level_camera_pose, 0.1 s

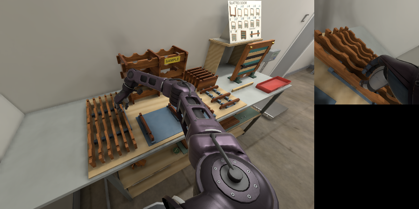R -190 445 455, 0 100 -1, -89 0 -45, 15, tips 12 25 104, 20 53 105, 5 53 105, -8 34 55, -18 33 50. Base. Head -42 42. Camera 1353, 0 67 74, 100 0 0
R452611364500600499411500455015t500500500i500500500m500500500r500500500l500500500 B500500500 E500500

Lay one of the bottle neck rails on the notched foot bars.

R451614364500600500411500455016r500500499
